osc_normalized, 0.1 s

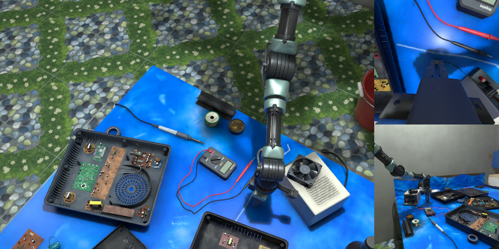R 260 446 663, 6 -4 -100, -63 -77 0, 9. Camera 529 906 1916, -7 -53 -84, -98 20 -4

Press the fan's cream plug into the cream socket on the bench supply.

[-0.001, 0.002, 0.009, 0.000, 0.000, 0.000, 1.00]
